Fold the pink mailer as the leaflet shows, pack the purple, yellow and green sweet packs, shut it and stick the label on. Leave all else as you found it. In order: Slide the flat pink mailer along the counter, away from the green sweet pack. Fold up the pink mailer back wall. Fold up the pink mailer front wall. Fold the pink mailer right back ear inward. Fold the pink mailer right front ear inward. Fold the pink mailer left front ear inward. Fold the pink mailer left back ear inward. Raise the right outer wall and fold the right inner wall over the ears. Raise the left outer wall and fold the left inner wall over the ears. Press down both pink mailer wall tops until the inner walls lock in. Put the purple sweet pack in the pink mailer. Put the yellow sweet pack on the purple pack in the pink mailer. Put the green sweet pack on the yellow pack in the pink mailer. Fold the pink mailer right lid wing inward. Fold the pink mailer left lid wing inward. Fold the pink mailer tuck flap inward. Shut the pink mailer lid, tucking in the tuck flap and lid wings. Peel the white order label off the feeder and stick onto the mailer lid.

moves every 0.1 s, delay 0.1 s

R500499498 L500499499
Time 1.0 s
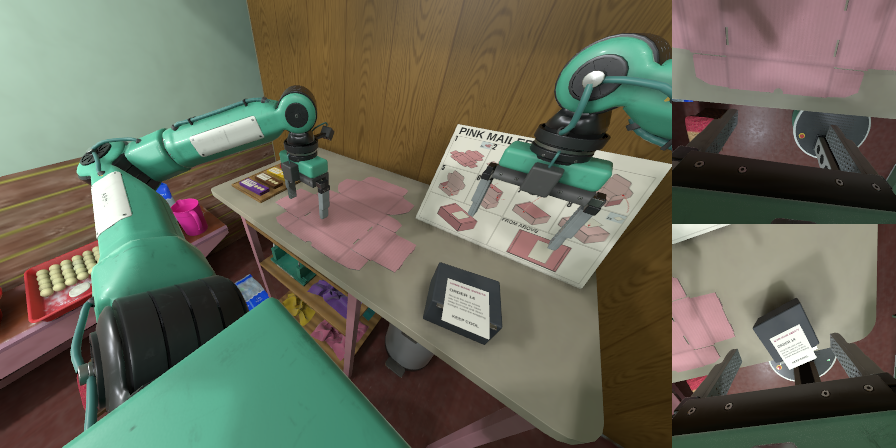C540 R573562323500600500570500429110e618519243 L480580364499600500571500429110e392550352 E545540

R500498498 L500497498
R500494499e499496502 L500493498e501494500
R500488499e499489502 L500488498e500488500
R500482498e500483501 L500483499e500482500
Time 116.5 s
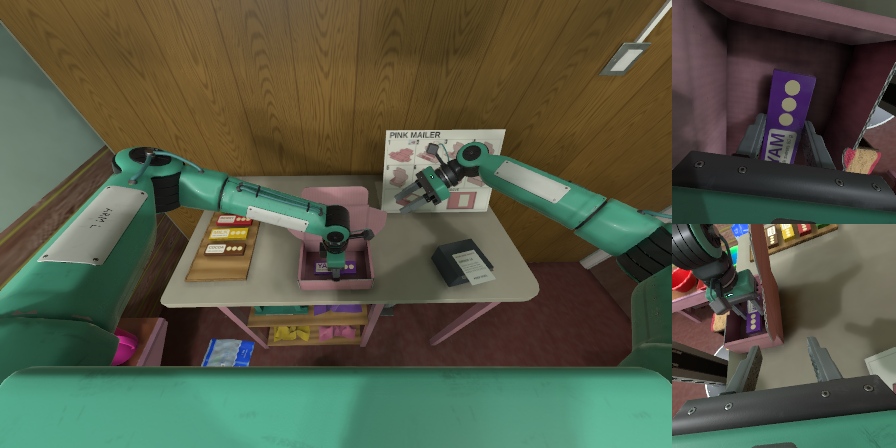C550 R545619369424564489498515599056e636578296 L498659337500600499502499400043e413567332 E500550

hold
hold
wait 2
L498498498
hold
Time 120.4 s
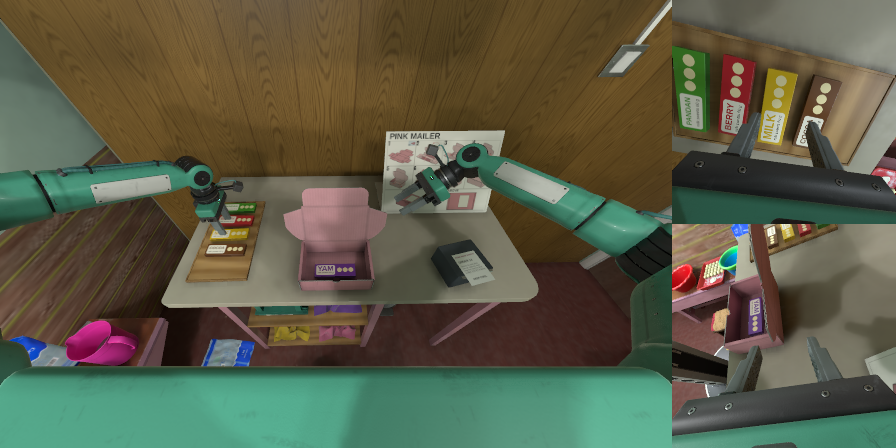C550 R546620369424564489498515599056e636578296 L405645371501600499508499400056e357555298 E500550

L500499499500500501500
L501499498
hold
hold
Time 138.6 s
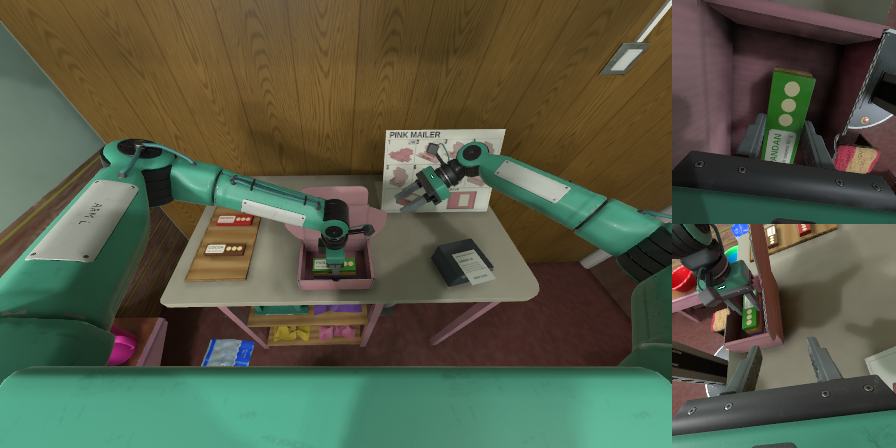C550 R545619369424564489498515599056e636578296 L497652336501600499502499400043e411562333 E500550

hold
hold
L500491499
L500477499
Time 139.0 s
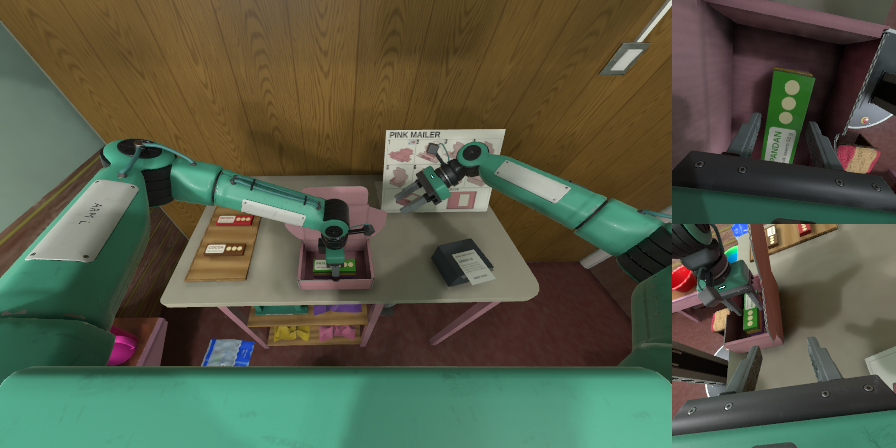C550 R545619369424564489498515599056e636578296 L497652336500600499502499400056e411562333 E500550

L495464499500500498500e489479498
L487457501499500495500
L475458503499500490500
L462464505499500485500
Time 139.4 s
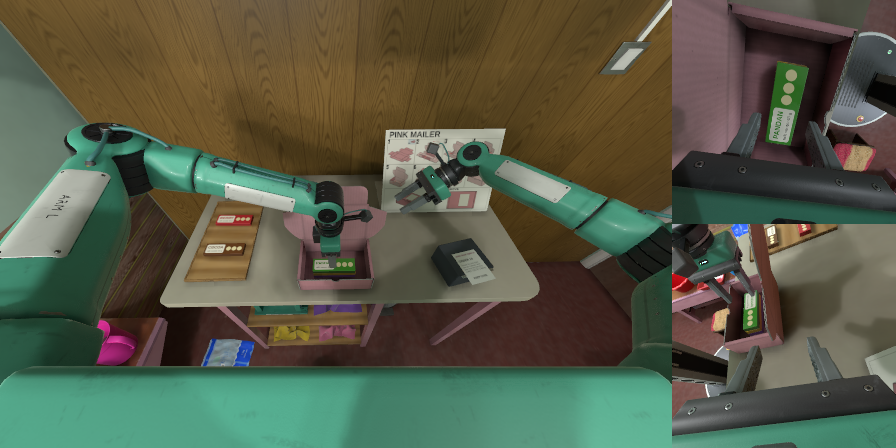C550 R545619369424564489498515599056e635578296 L494637337505600499501499400056e405554331 E500550

L454471506498500482500
L452473507498501481500e428502456
L453473507498501481500
L453472508498501481500
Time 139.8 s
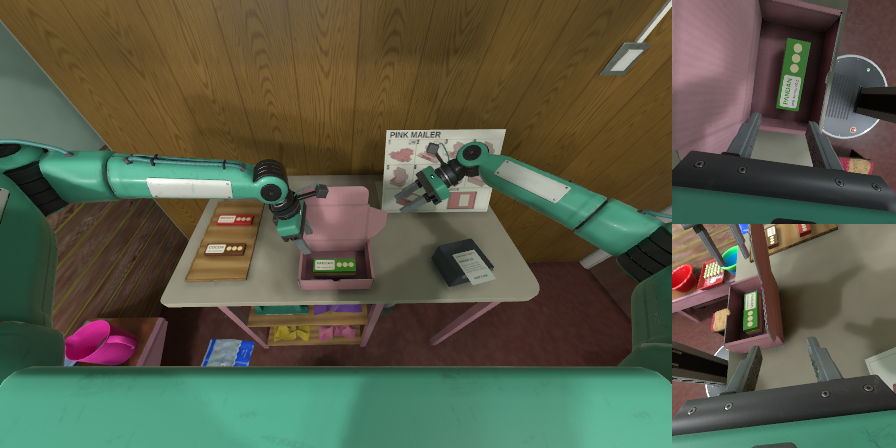C550 R546619369424564489498515599056e636578296 L474624340534594496500496400056e370553311 E500550

L457475511497500481500
L463477517497499481500
L472480524496498481500
L482483531494497482500
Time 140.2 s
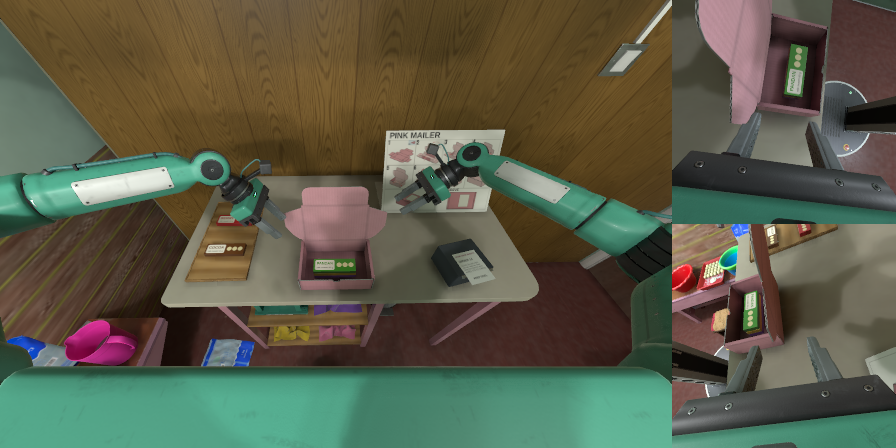C550 R546619370424564489498515599056e636578297 L460615346555583493499492400056e356557297 E500550

L488486537493496482500e503513503
L491487539493496483500e507513508
L493489531495496486500e507511508
L496494514e504507504
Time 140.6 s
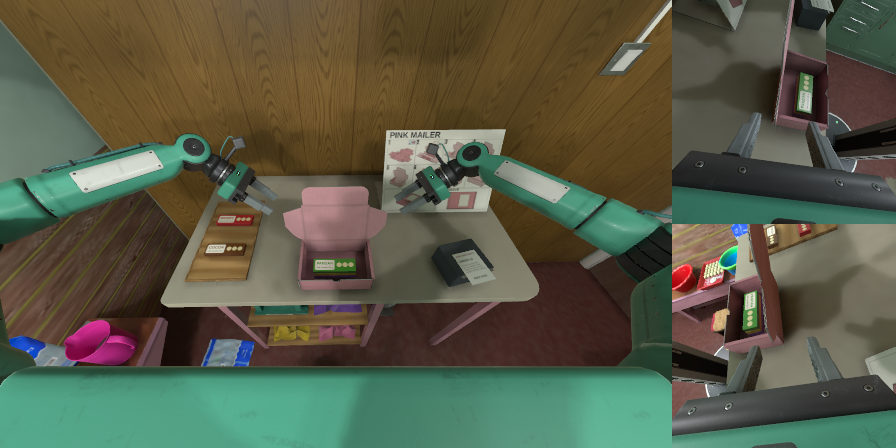C550 R546619369424564489498515599056e636578296 L455609362575565489501482402056e355563295 E500550

hold
L501498498500500500500
hold
L501500499
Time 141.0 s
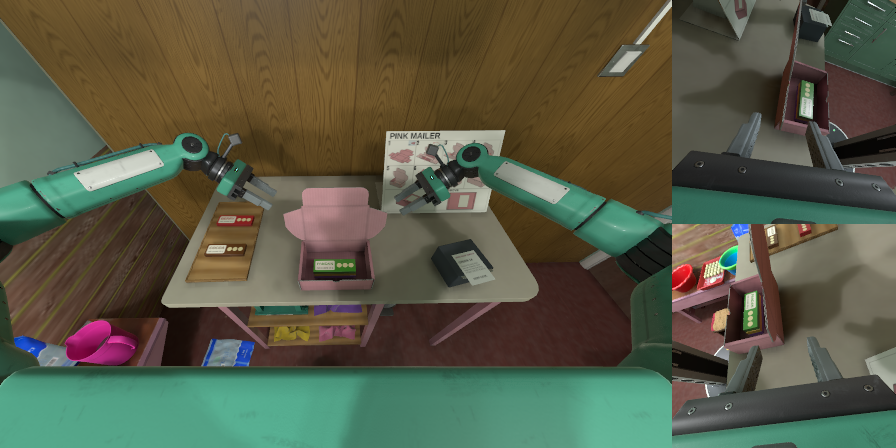C550 R546619369424564489498515599056e636578296 L455609364577562489501480402056e356565296 E500550

hold
hold
L501500498
hold
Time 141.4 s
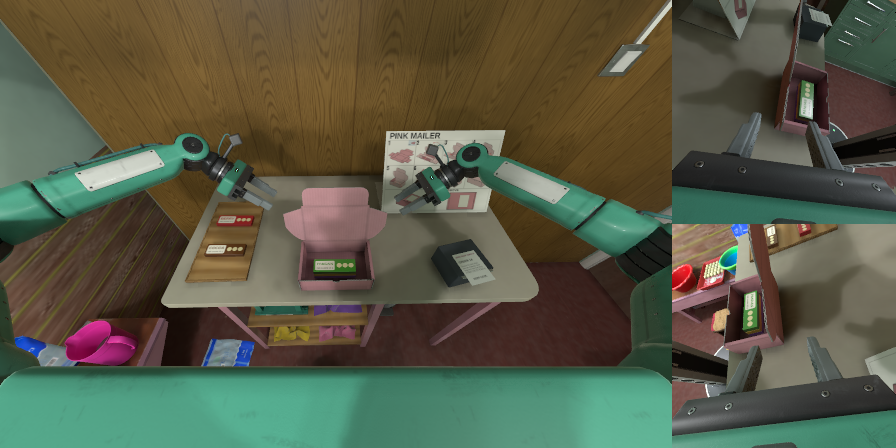C550 R546620369424564489498515599056e636578296 L455609364577562489501480402056e356565296 E500550

hold
hold
R495508511499500500500 L516509497
R489517522497500500500 L531519496
R481520520497501500500 L539526495e519511521
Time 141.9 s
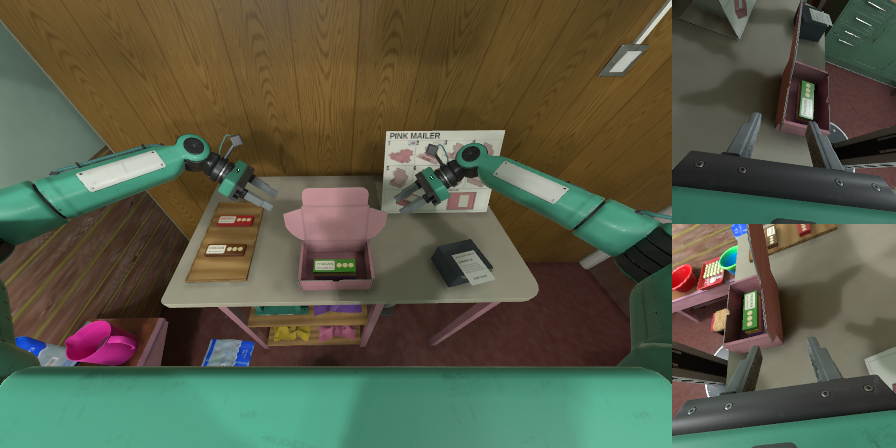C550 R545620371424564488498516599056e635579298 L457610364577562489502481402056e357566297 E500550

R476517510498501500500 L537525497e519510520
R472513498 L538524494500501500500e521510521
R473509493 L535521494e521513519
R482505494 L522513496
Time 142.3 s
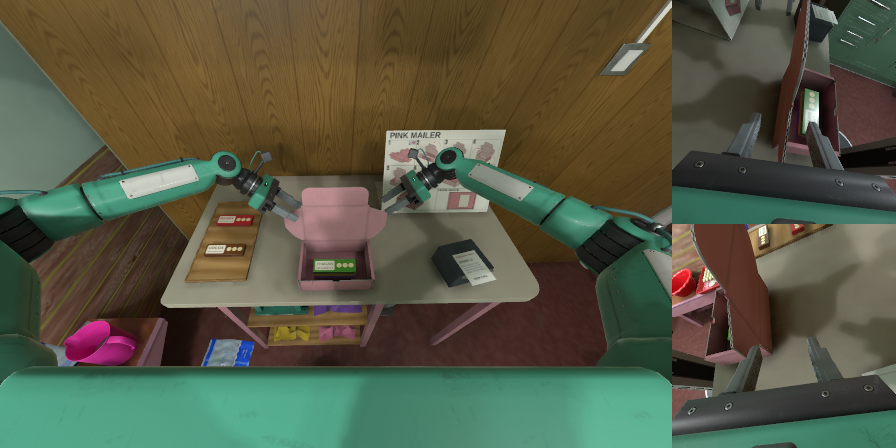C550 R536628376424563486498519598056e626583304 L473621361577562488501480402056e364569304 E500550

L508504498
L500500499
hold
hold
